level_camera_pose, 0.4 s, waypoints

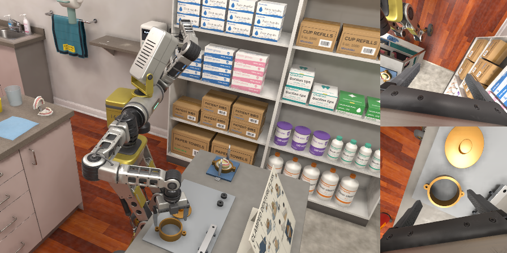R -11 972 876, 0 100 0, 95 0 30, 110. L 2 650 1844, 0 100 0, 22 0 97, 110. Base. Camera 1052, 4 52 85, 100 -7 0
R497743469500600500595500530110 L501663711500600500522500597110 B500500500

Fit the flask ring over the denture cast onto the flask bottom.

R498754469500600500595500531110
